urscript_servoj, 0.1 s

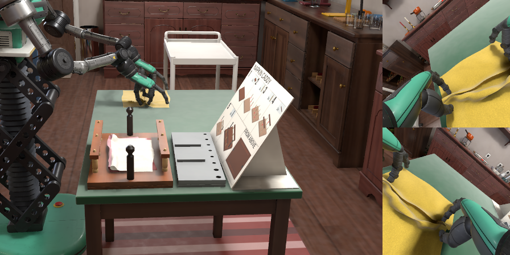R joints 29 6 -57 79 -6 -66 62, 463 46 774, 3 5 -100, 100 -2 3, 54, tips 13 25 123, 21 56 126, 4 132 118, -10 38 59, -21 37 55. L joints 17 41 -36 93 23 -50 37, 478 236 776, 0 -5 -100, -100 1 0, 57, tips 10 -22 126, 21 -57 125, 4 -131 118, -10 -38 58, -21 -37 55. Torso joints 324. Base. Camera 370 -1967 1406, 13 93 -34, 99 -13 3
servoj([0.4987, 0.1121, -0.9960, 1.3786, -0.1050, -1.1530, 1.0779]) # right
rq_move(110) # right
set_thumb([0.013, 0.025, 0.123]) # right
set_index([0.021, 0.056, 0.126]) # right
set_middle([0.004, 0.132, 0.118]) # right
set_ring([-0.010, 0.038, 0.059]) # right
set_little([-0.021, 0.037, 0.055]) # right
servoj([0.2940, 0.7197, -0.6330, 1.6245, 0.4028, -0.8663, 0.6538]) # left
rq_move(103) # left
set_thumb([0.010, -0.022, 0.126]) # left
set_index([0.021, -0.057, 0.125]) # left
set_middle([0.004, -0.131, 0.118]) # left
set_ring([-0.010, -0.038, 0.058]) # left
set_little([-0.021, -0.037, 0.055]) # left
set_torso([0.324])
set_base([0.000, 0.000, 0.0000])

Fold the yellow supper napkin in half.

servoj([0.4995, 0.1101, -0.9977, 1.3644, -0.1040, -1.1478, 1.0769]) # right
rq_move(95) # right
set_thumb([0.012, 0.020, 0.124]) # right
set_index([0.021, 0.057, 0.126]) # right
servoj([0.2910, 0.7106, -0.6353, 1.6028, 0.3874, -0.8385, 0.6548]) # left
rq_move(177) # left
set_thumb([0.017, -0.051, 0.120]) # left
set_index([0.021, -0.057, 0.126]) # left
set_ring([-0.010, -0.038, 0.059]) # left
set_little([-0.020, -0.037, 0.055]) # left
set_base([0.000, 0.000, 0.0001])
